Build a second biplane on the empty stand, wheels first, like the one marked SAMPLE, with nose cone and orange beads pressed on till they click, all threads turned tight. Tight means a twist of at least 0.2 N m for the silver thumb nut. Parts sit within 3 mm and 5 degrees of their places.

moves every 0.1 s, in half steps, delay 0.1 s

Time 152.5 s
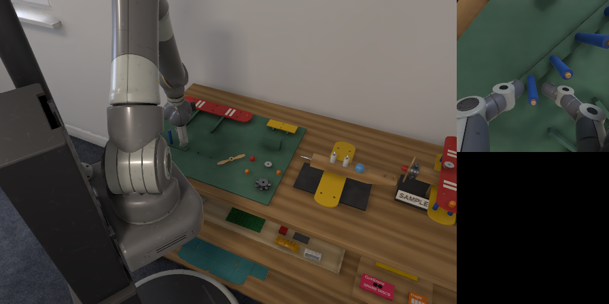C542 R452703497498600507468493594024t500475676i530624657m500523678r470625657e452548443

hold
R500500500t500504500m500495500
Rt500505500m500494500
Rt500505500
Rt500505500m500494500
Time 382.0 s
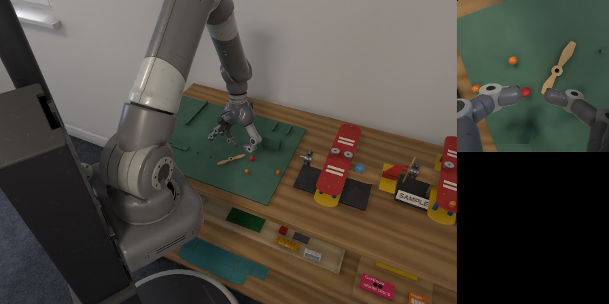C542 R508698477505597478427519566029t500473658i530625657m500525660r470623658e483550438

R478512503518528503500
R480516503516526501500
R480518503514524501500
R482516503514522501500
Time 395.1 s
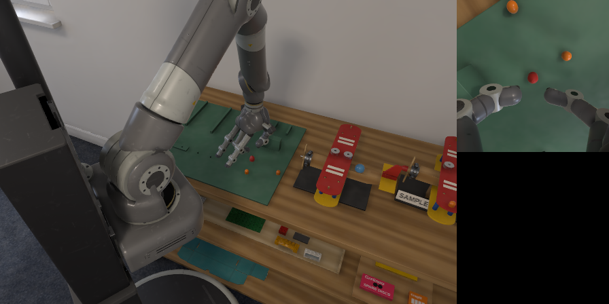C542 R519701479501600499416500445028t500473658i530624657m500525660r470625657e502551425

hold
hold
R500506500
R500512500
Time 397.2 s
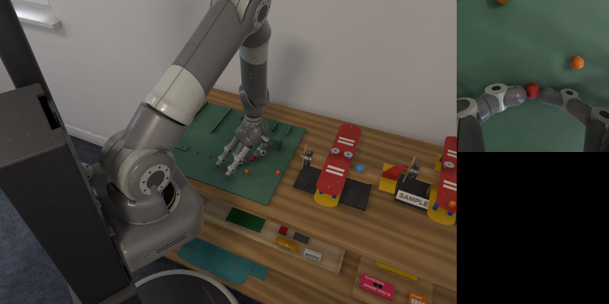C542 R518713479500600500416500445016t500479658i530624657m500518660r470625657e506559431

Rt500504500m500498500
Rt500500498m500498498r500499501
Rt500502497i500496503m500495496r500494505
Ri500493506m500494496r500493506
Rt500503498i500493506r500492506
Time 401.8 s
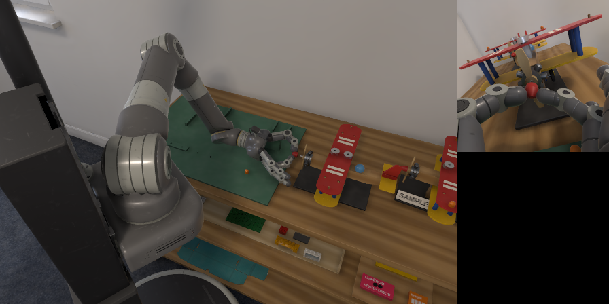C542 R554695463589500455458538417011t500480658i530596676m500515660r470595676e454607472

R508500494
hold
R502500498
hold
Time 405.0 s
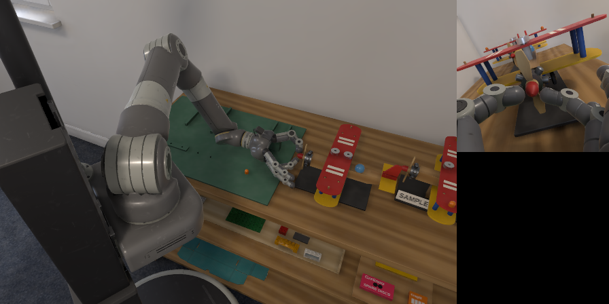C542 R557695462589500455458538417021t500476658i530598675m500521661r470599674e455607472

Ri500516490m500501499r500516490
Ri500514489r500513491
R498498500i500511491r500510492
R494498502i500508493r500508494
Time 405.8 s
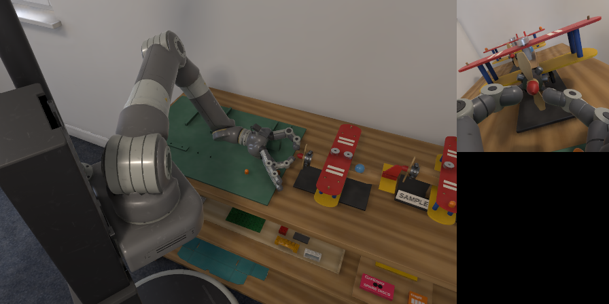C542 R554693464588502453456539419025t500475658i530624657m500523660r470624657e454605472

R470464507525522515500
R472464505533528518500
R474468503537532516500
R474476501537534514500
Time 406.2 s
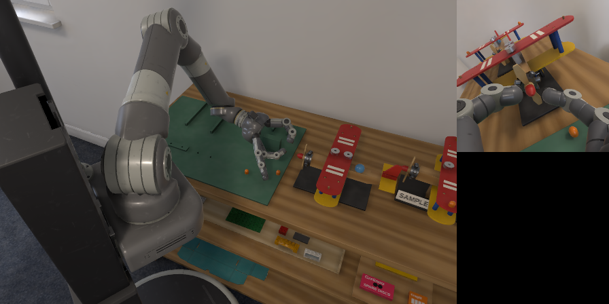C542 R547686465577523441439549438025t500475658i530624657m500523660r470624657e458588468

R476486501537534514500
R478490499537534512500
R478492499538534510500
R476494499538534510500
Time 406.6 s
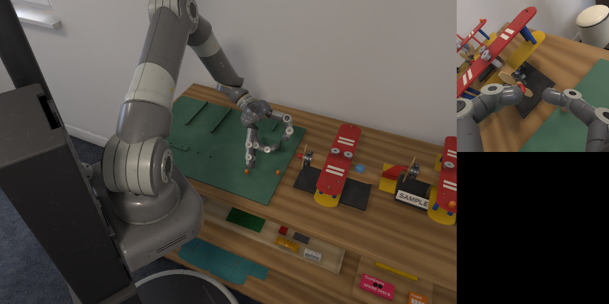C542 R541683465558547434422556471025t500475658i530624657m500523660r470624657e466574461

R476496499536536508500
R478500497536536506500
R478502497536536506500
R476502497536538506500
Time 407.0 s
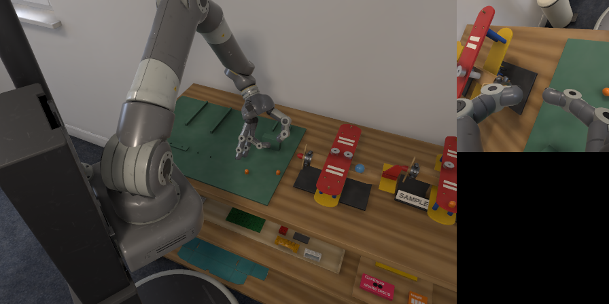C542 R535683464538568437417555509025t500475658i530624657m500523660r470624657e474564453

R474504497536542504500
R474506497536544504500
R474508495538544504500
R472512495538546502500
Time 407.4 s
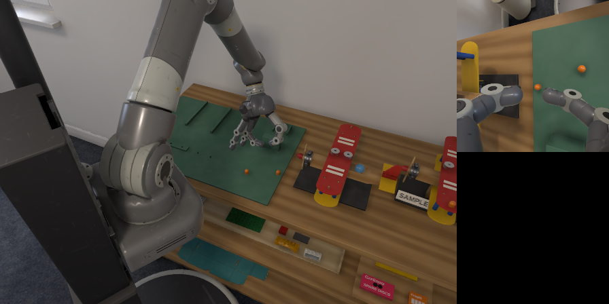C542 R529685464518584449426546549025t500475658i530624657m500523660r470624657e480555444

R470516495538550500500
R468520494540552500500
R468526494540554500500
R466536492538556498500
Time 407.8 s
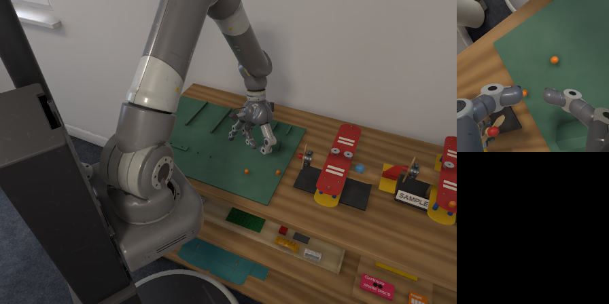C542 R521689464504596472453526584025t500475658i530624657m500523660r470624657e483547434

R468544492534552498500
R472546495530544497500
R480542495522532499500
R486534495514520499500
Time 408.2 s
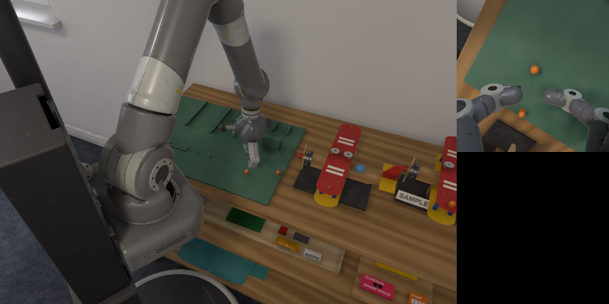C542 R515699463500600495488505599025t500475658i530624657m500523660r470624657e485543429

R492522498508510498500
hold
hold
hold
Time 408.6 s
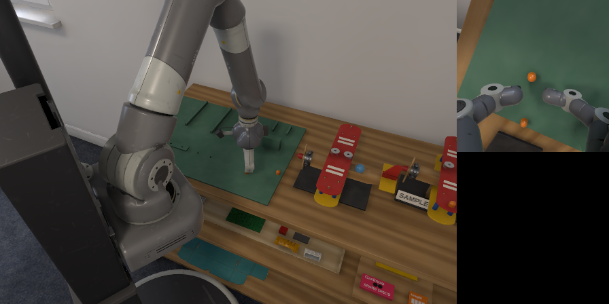C542 R514703463500600500495500600025t500475658i530624657m500523660r470624657e487544429

R500506500
R500512500
R500518500
R500524500
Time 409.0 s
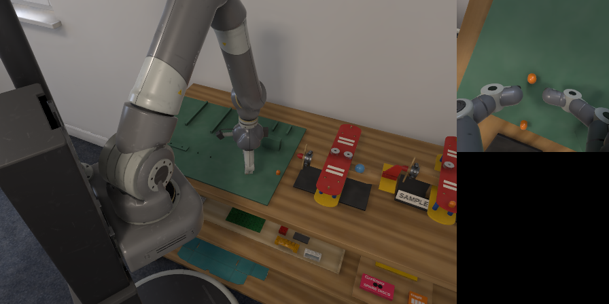C542 R514704463500600500494500600025t500475658i530624657m500523660r470624657e488545430

R498530498
R498532498
R500526500
R500518500
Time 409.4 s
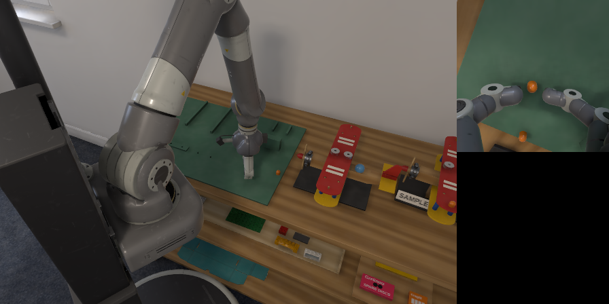C542 R513711463500600500494500600025t500475658i530624657m500523660r470624657e490550433

R500512500
R500506500
hold
R500500500t500505500m500496500
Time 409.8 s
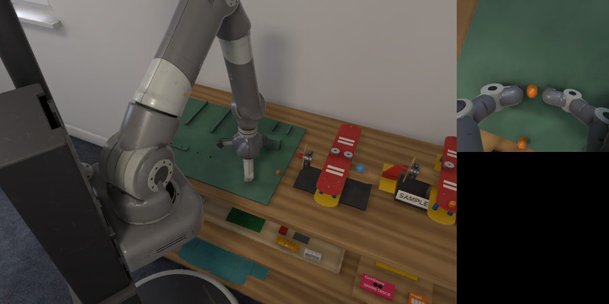C542 R513713463500600500494500600025t500475658i530624657m500523660r470624657e492552435

Rm500495500
Rt500505500m500495500
Rt500504500m500495500
Rt500503500m500495500
Rt500503500m500495500
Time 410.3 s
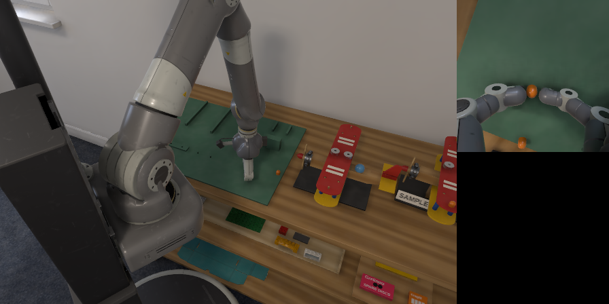C542 R513713463500600500494500600015t500480658i530624657m500518660r470624657e492552435

Rt500504499m500495500
Rt500504499m500495500
Rt500501498i500499501m500498498
Rt500502498i500496504m500495497r500497503
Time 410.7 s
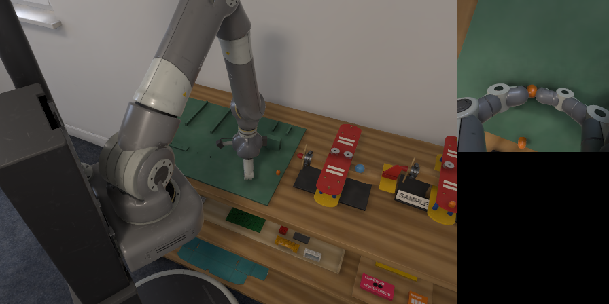C542 R513713463500600500494500600008t500482659i530624657m500513661r470624657e492552435

Ri500493506m500495496r500493506
R500498500t500504498i500492506m500494497r500493506
R500494500i500492506r500492506
R500486500i500492506r500492506
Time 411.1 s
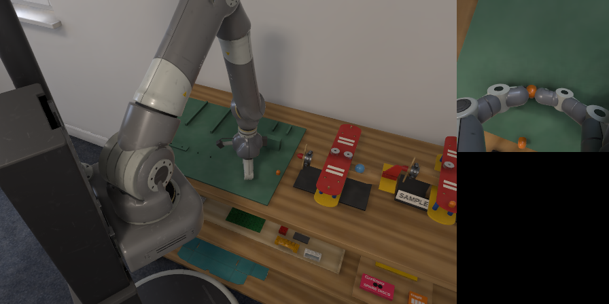C542 R513713463500600500494500600007t500482658i530618662m500513660r470619662e492552435

R500478500i500492505r500492506
R500474500i500492505r500492505
R500472500i500492505r500492505
R500474498i500492505r500494504
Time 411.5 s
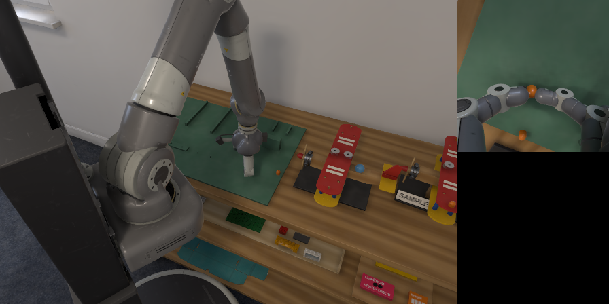C542 R513709463500600500494500600007t500482658i530609669m500513660r470610668e490549433

R500480498i500492505r500493504
Ri500491504
R500498500i500493503r500497501
Ri500495502r500498501
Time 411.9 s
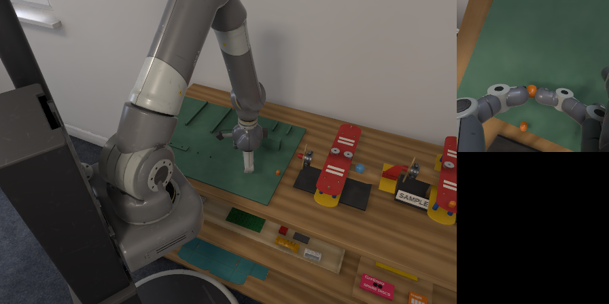C542 R513705463500600500494500600007t500482658i530600674m500513660r470602674e488546430

Rr500497501
R502498500
R506488502
R514476503m500494497r500496501
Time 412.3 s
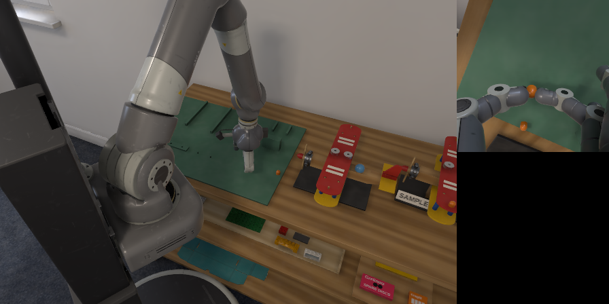C542 R513704463500600500494500600007t500482658i530595676m500513660r470598675e488546430

R528460505500498500500
R544448508500496502500
R559440513500496502500
R573438516500494500500
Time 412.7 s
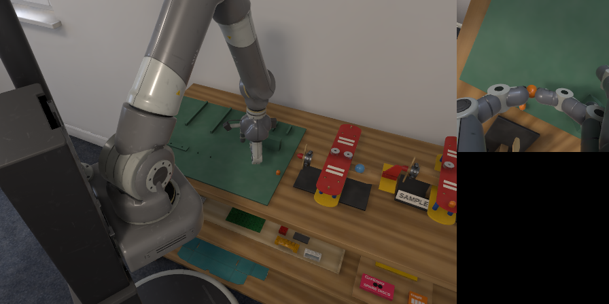C542 R521694465500600500492500600007t500482658i530595676m500513660r470594676e488542425

R585442520500492500500e513498485
R589450520500492500500
R593454521500492500500
R595458521498492500500
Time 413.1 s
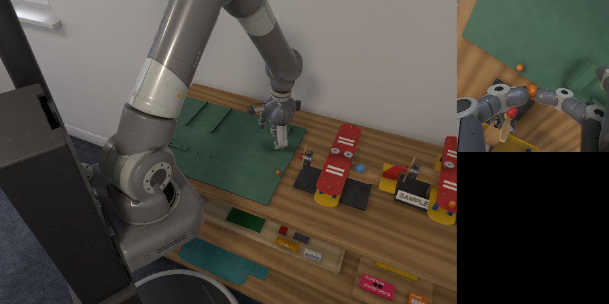C542 R537683469500600501487499599007t500482658i530595676m500513660r470594676e491541420

R597460521500492500500
R597466523500492498500
R599468521500492498500
R599472521500492500500
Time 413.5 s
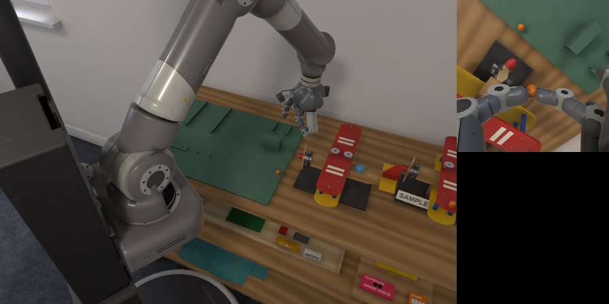C542 R559674473500600500481500598007t500482658i530595676m500513660r470594676e500546420

R601476523500492500500
R601482523500492498500
R599492523502492498500
R595502523502492498500
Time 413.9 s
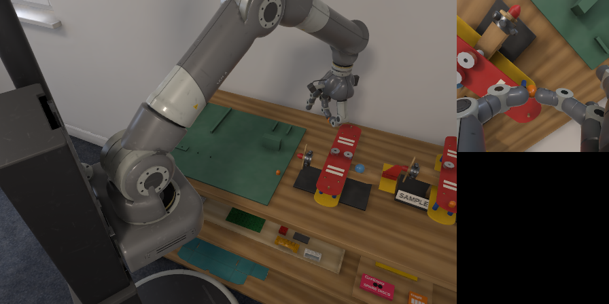C542 R584668479499600500474500596007t500482658i530595676m500513660r470594676e512557423

R585514518500492498500
R567522515500494498500
R544522510
R524518505502498498500
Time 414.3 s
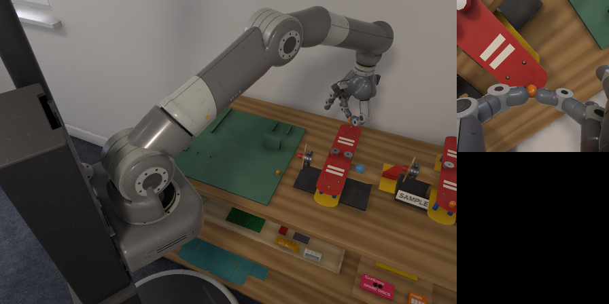C542 R601672482499600499469500595007t500482658i530595676m500513660r470594676e523575427

R510510502
hold
hold
hold
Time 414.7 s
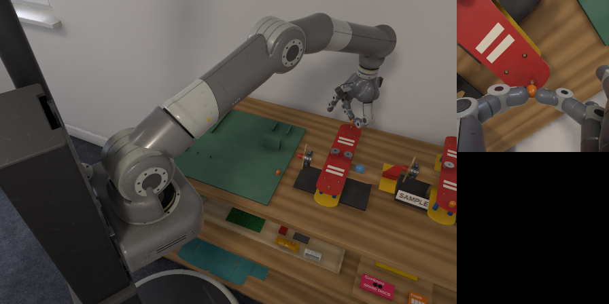C542 R603674483500600500468500595007t500482658i530595676m500513660r470594676e525580428

R500504500
R500508500
R500514500
R500514500
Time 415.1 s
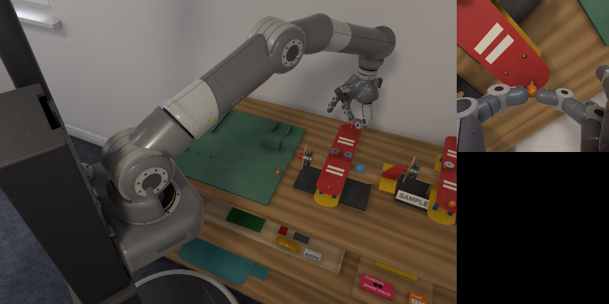C542 R603675483500600500468500595007t500482658i530595676m500513660r470594676e525580428

R498514500
R498512500
R500508500
R500504500
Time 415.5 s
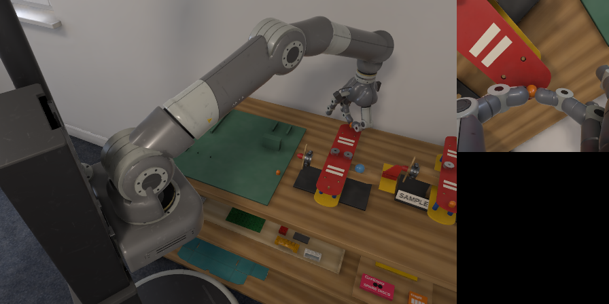C542 R603678483500600500468500595007t500482658i530595676m500513660r470594676e526581428

hold
hold
R500502500t500504498i500502499m500492496r500503499
R500504500t500508496i500505498m500485492r500506498
R500506500t500513493i500504498m500478486r500505498
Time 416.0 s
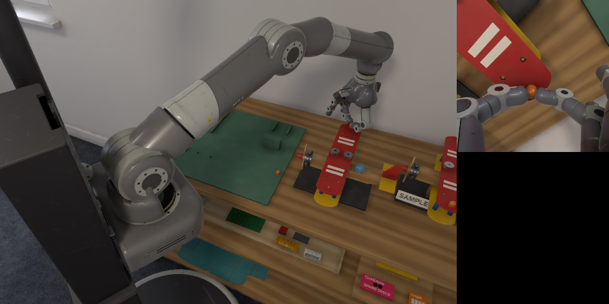C542 R603678483500600500468500595007t500482658i530596676m500513660r470595676e526581428

R500508500i500501500r500501500
R500510500t500514492i500498501m500478485r500497501
R500512500i500497502
R500514500i500497501r500497501
